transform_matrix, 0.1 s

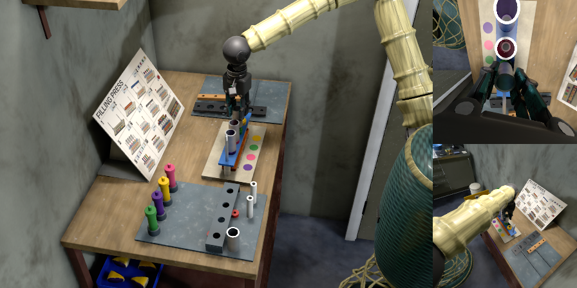R 681 -240 175, -1 0 -100, 96 -26 -1, 33. Camera 405 997 1140, 21 -72 -66, -97 -25 -3
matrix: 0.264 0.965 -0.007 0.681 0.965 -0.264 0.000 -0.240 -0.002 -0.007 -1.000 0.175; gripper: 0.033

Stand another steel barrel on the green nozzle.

matrix: 0.264 0.965 -0.007 0.681 0.965 -0.264 0.000 -0.240 -0.002 -0.007 -1.000 0.173; gripper: 0.028
